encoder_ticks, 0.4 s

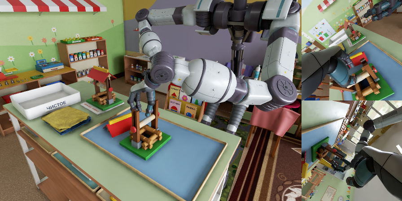R joints 91 86 -115 136 -88 -35 57, 542 -245 249, 100 4 0, -4 100 1, 39, tips 21 28 153, 30 88 154, 5 88 154. L joints 75 15 -51 81 73 -79 -40, 739 -104 165, 0 1 -100, -3 100 1, 33, tips 21 -31 153, 30 -84 155, 6 -84 155. Torso joints 496. Camera 1239 387 563, -67 -60 -44, -67 75 1
3081,3023,740,3597,1050,1652,2694,39,21,28,153,30,88,154,5,88,154,2902,2217,1466,2970,2877,1149,1598,33,21,-31,153,30,-84,155,6,-84,155,496

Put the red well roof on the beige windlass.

3081,3023,741,3598,1052,1653,2692,39,21,29,153,30,88,154,5,88,154,2937,2103,1436,2867,2867,1153,1559,21,22,-41,152,30,-76,153,6,-79,153,496
